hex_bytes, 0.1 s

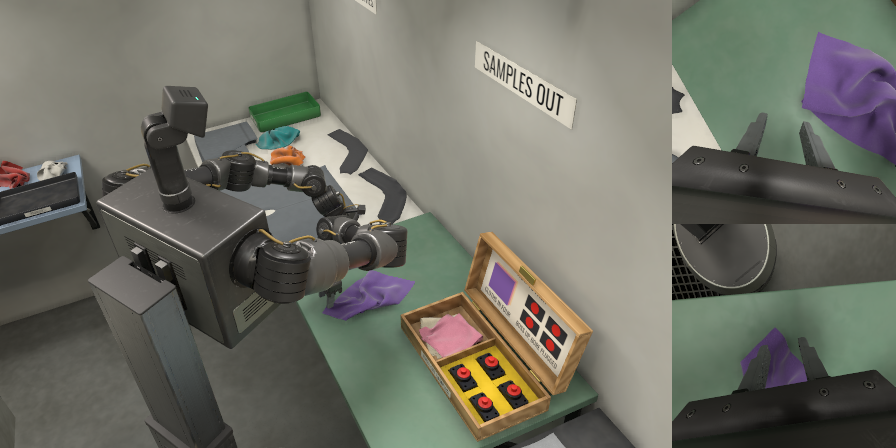R -157 1328 1337, -11 99 9, -49 -13 86, 40. L -45 1281 1529, 42 91 -1, -38 17 -91, 46. Base. Camera 1376, -6 61 79, 100 9 0

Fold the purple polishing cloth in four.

800800800800800800A33800800800800800800941800800800
